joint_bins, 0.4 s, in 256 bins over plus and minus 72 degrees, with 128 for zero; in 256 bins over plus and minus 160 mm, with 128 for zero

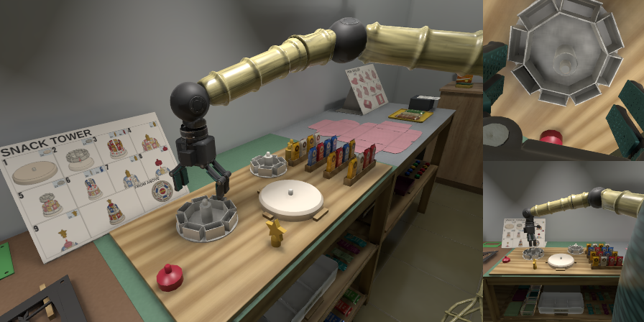R joints 101 19 66 65 -72 -76 -33, 941 -74 898, 0 0 -100, -97 26 0, 112. Torso joints 600. Base. Camera 734 480 1246, 16 -89 -42, -99 -15 -5

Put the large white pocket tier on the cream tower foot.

125 128 126 128 127 132 128 112 128 128 128 128
